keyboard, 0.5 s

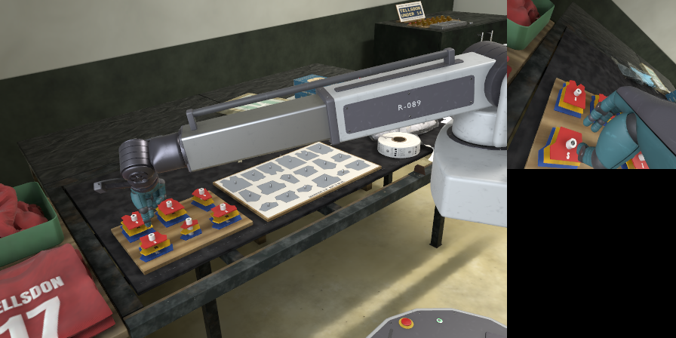R -306 551 898, 0 100 0, -23 0 97, 25, tips 15 27 122, 24 67 123, 6 68 123, -9 31 79, -18 32 71. Base. Camera 662, -4 44 90, 100 8 0

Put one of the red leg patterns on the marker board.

> d1 f45 s1 x19 thumb 0 6 0 index 0 -6 -1 middle 0 -9 0
